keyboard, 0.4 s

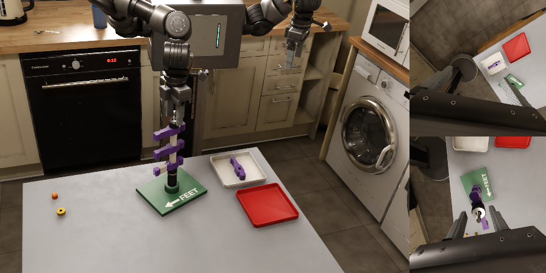R -44 730 1107, 0 100 0, 58 0 -82, 50. L 352 622 1345, 0 100 0, -44 0 -90, 110. Camera 1050, 4 58 81, 100 -7 0

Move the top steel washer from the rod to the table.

R> s1 x50
